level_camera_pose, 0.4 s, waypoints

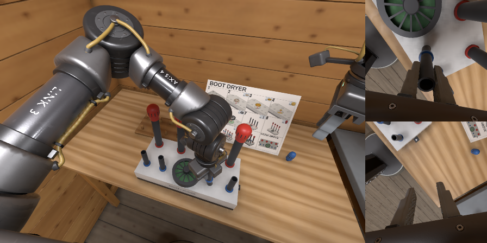R 318 273 237, 1 100 0, 65 0 76, 34. L 89 516 245, 16 98 8, 82 -18 55, 21. Base. Camera 696, 0 73 69, 100 0 0
R579568309501600500565500576034 L522629311516598508582482555021 B500500500

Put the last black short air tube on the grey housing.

L526630313503600502583496556000
